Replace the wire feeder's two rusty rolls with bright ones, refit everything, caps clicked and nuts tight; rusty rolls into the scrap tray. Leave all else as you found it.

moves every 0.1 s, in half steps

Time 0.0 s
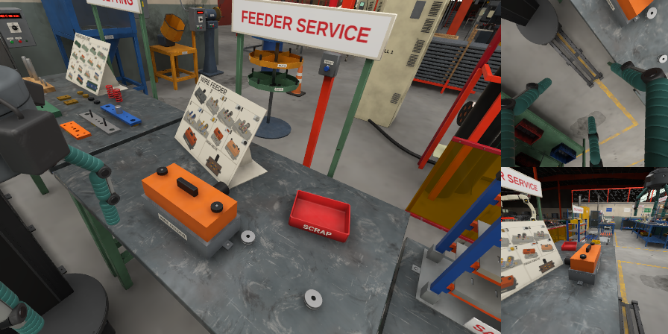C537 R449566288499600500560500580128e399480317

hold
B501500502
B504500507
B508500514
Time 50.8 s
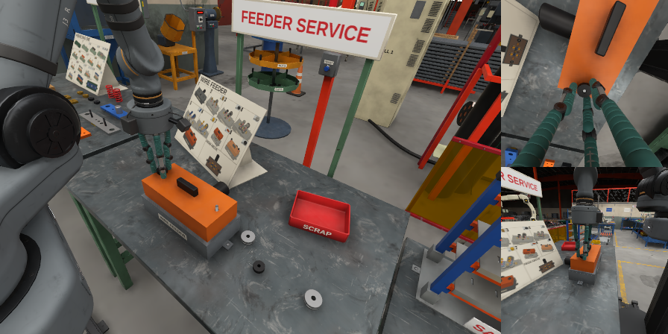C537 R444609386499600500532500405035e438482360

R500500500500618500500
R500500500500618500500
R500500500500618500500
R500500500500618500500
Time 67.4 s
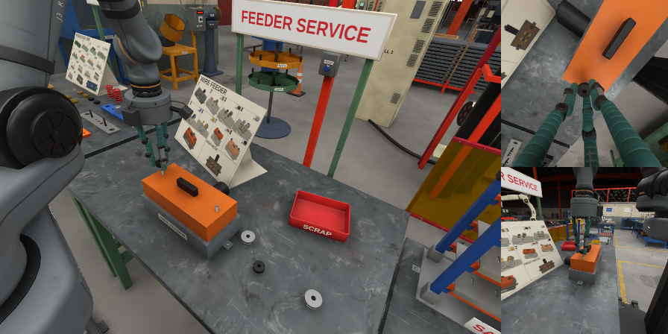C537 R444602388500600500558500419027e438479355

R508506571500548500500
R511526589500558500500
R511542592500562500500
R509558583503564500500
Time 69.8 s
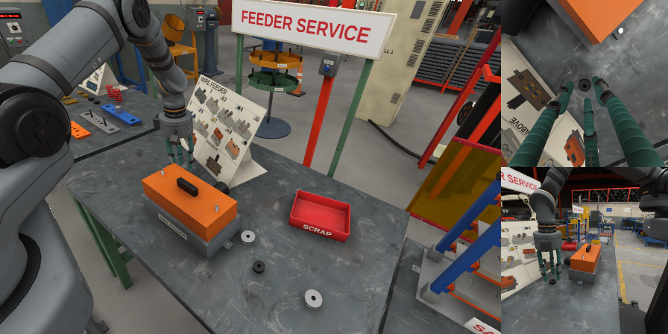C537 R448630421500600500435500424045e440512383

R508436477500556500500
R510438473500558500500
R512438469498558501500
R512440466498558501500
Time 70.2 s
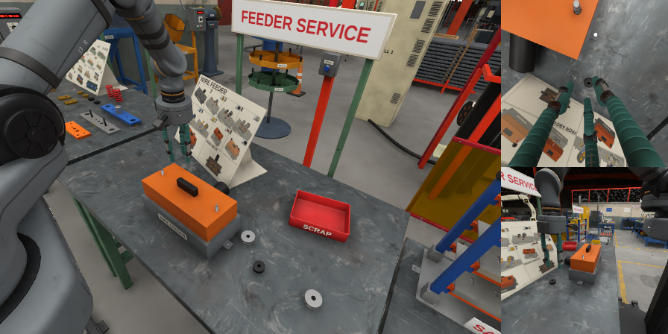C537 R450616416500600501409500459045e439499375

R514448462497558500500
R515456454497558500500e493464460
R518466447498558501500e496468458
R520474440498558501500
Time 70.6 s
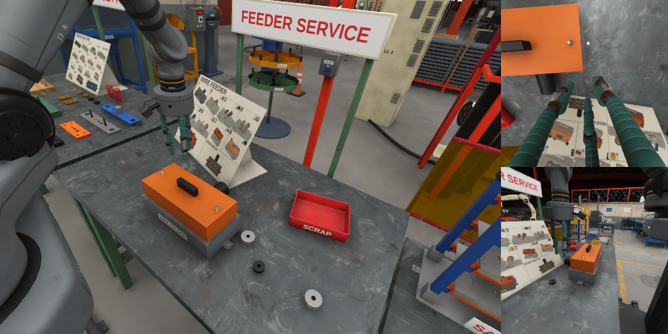C537 R454606406500600501400500503045e439490365

R523480438498556501500
R525484437497556500500
R522484436497558500500
R522484436498558501500
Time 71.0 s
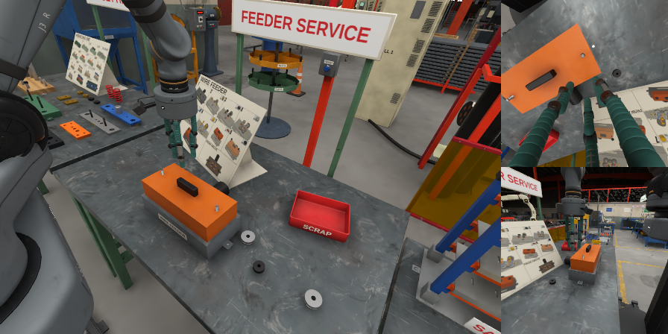C537 R459602392500600501411500545045e440484356

R522484436498558501500
R523484438497558500500
R523486438497556500500
R522490439497554500500
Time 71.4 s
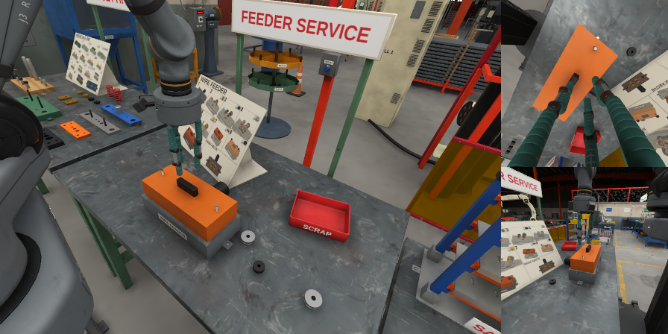C537 R464598378500600501439499579045e441479347

R517506455498544501500
R511522474500532500500
R504518489497516500500
R500506497
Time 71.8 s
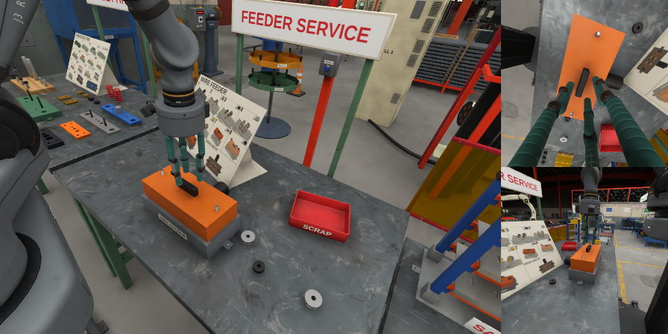C537 R466601371499600500461499592045e443479344

R500500500499500498500
R500500500
hold
hold
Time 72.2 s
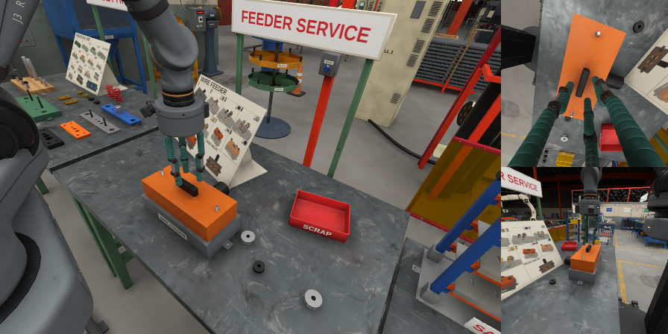C537 R466601371500600500461500592045e443479345

R500520500
R500538500
R500542500
R500534500
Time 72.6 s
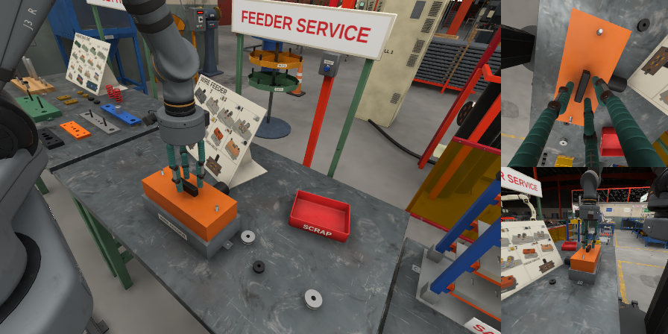C537 R466607371500600500461500592045e446482348

R500518500
R500506500
R500500500
R500500500500500500465
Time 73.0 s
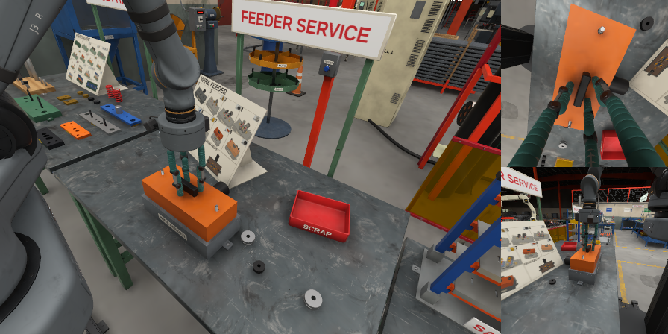C537 R466610371500600500461500592045e447484350

hold
hold
hold
hold
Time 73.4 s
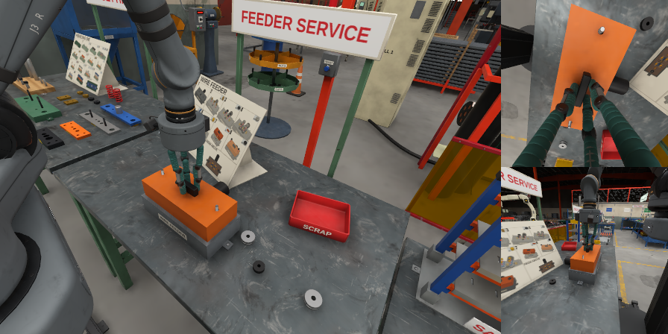C537 R466610371500600500461500592026e447484350

hold
hold
hold
hold
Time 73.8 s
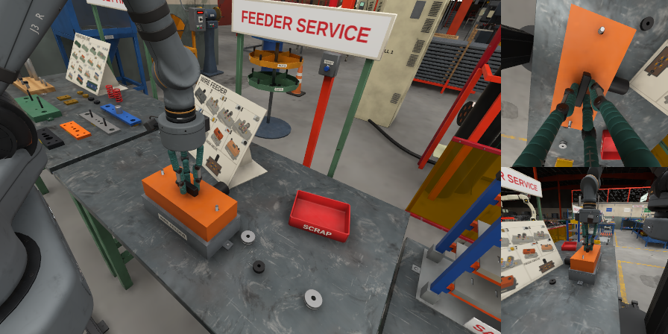C537 R466610371500600500461500592025e447484350

hold
R500490500
R500480500
R500468500
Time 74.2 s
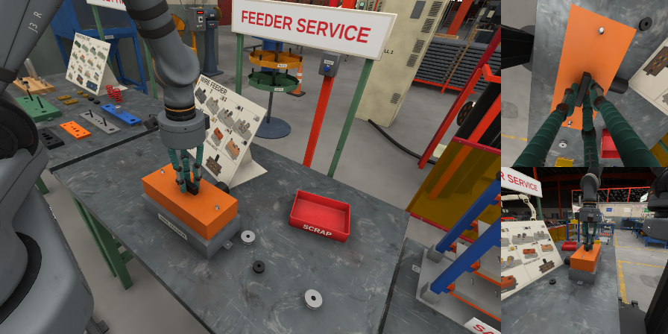C537 R466608371500600500461500592025e446483349

R499454498
R500436500
R497422502
R479424516
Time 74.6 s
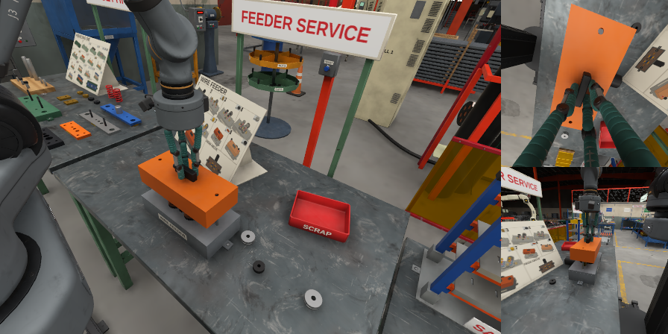C537 R466595371500600500461500592025e440476341

R455440531
R433468547
R419492558
R414502562
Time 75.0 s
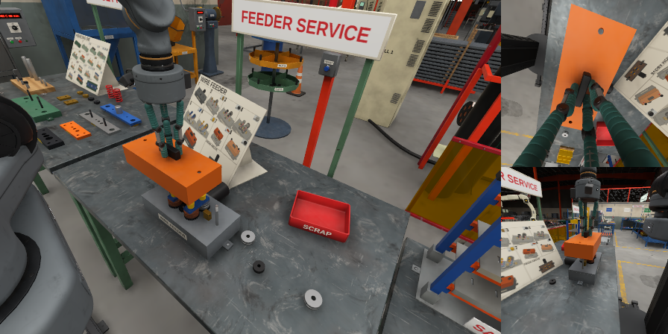C537 R453587381500600499461501592025e430475342

R414502562
R414500562
R414500562e454518529
R412502563e454522532
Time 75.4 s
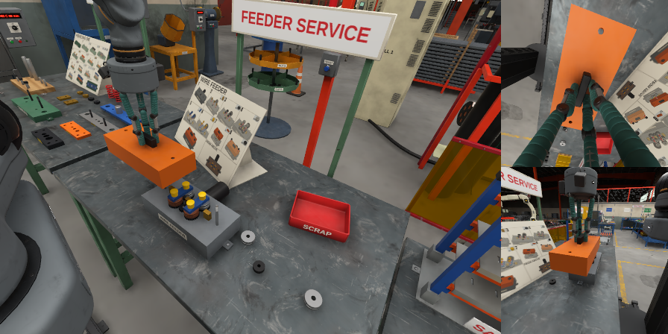C537 R434587394501600499461501592025e420478349

R414506562e458524534
R419522558e460530540
R426540555
R437560547
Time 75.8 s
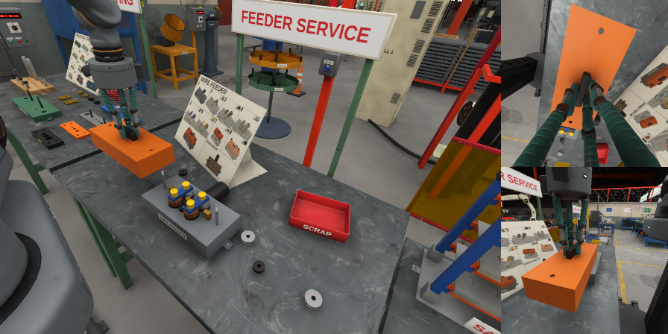C537 R416593407501600499461502592025e411486359

R447578539504500502500
R455586533
R461588529
R468582524
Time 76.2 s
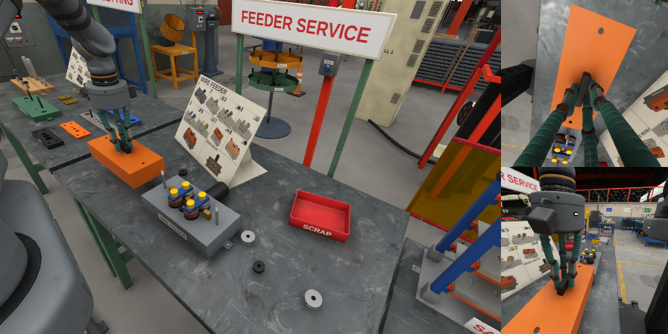C537 R405611414500600499461501592025e406499370

R477570520
R488552511
R498536504
R501516502
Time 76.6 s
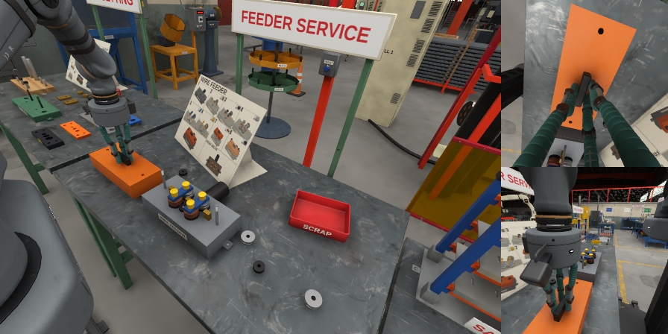C537 R401624417500600500461500592025e403508375

hold
R500498500
hold
R502500499500500500520
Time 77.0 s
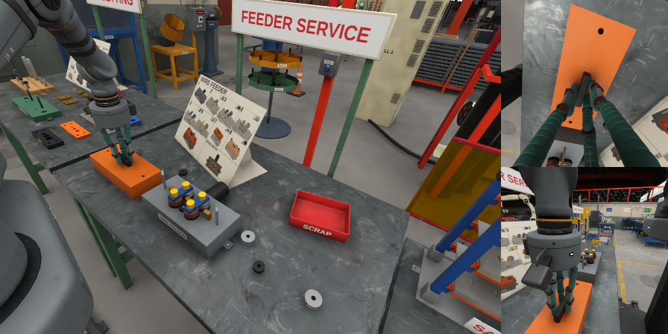C537 R402625417500600500461500592025e403508376

hold
hold
hold
hold
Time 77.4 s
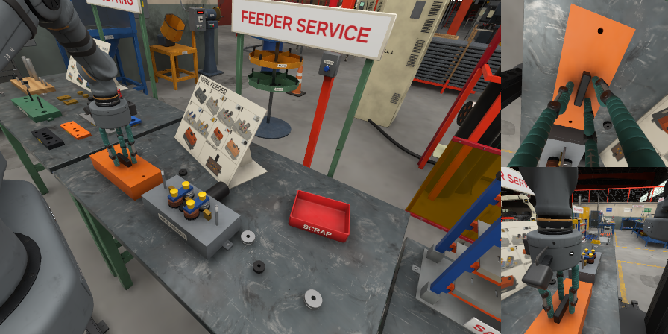C537 R402624417500600500461500592045e404508376

hold
R499496498
R499478498
R503456498500498500487
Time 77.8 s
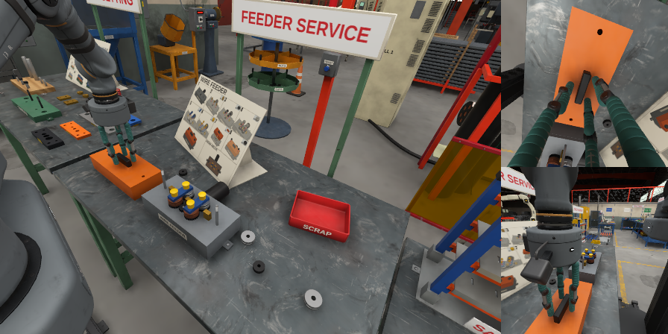C537 R402621417500600501461499592045e403507375

R518442484500492500500
R536442468498486501500
R557454453498484501500
R571468442499482498500
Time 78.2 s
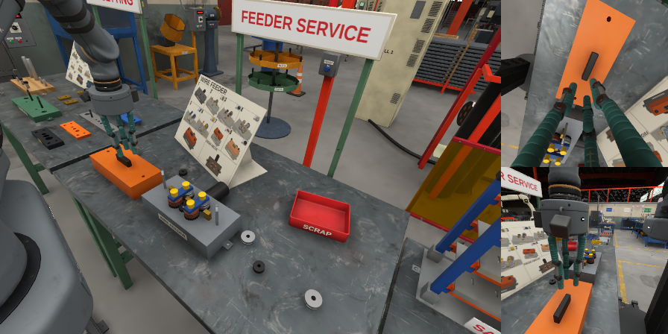C537 R411610409500600501452499588032e408495368

R575476437499480498500
R575476434497480500500
R575478434497480500500e540470460
R575480434497480500500
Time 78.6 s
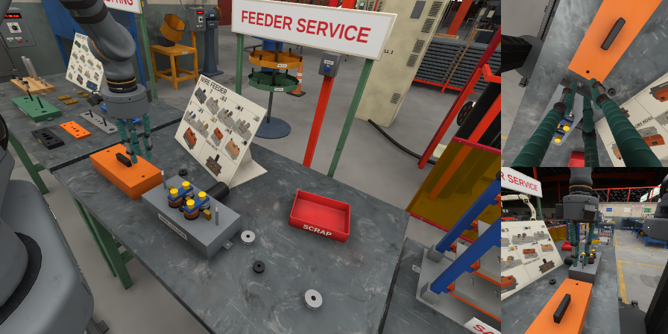C537 R427605395499600501439499579032e418486358

R575484434497480500500
R580490433499480498500
R580496433499482498500
R578500434496482498500
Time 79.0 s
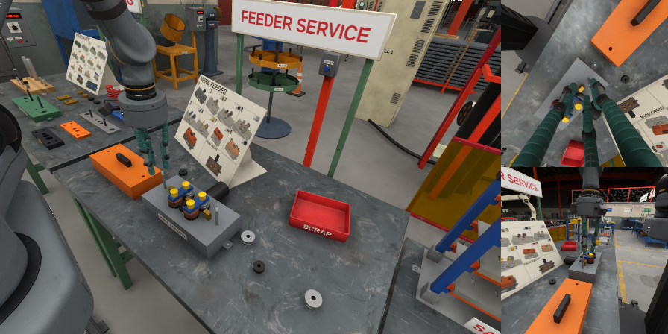C537 R444603381499600501428499569032e428480350

R570508440496482498500
R561516447497484500500
R539526466499488498500
R520532483499492498500
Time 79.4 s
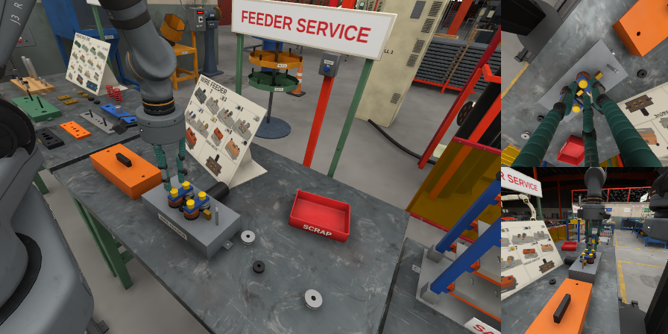C537 R455607371500600501421499561032e439480348

R504522495
hold
hold
hold
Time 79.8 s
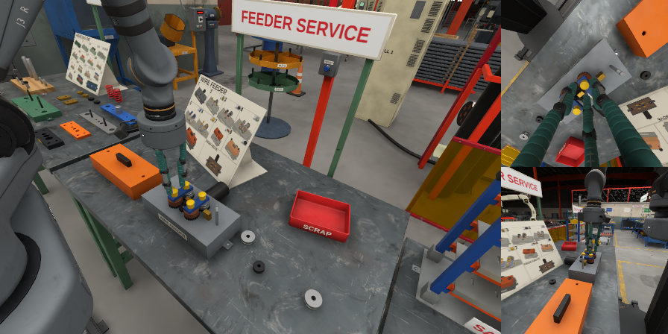C537 R456609371500600500420500560032e440482349

hold
R501514502
R501528502
R501530502
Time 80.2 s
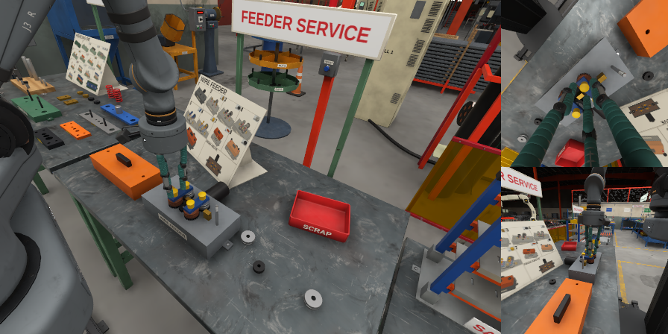C537 R456613371500600500420500560032e442484352

R500524500
R499514498
hold
hold
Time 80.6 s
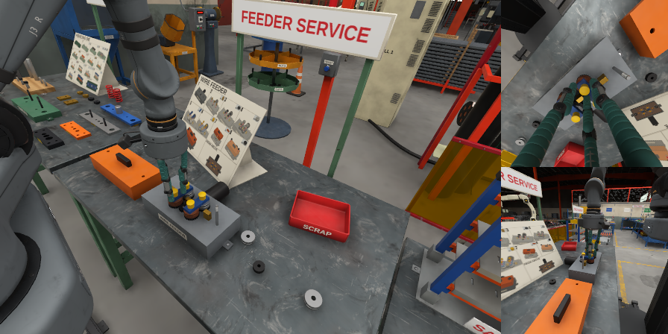C537 R456615371500600500420500560032e443486354

R500500500500500500477
hold
hold
hold
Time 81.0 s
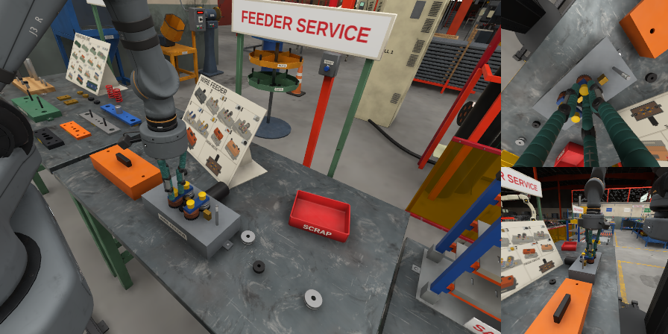C537 R456615371500600500420500560020e443486354

hold
hold
hold
hold
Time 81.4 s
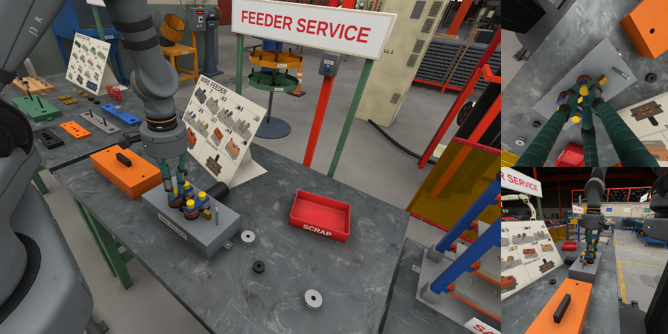C537 R455615371500600500420500560019e443486354

hold
hold
R503490500
R503478500
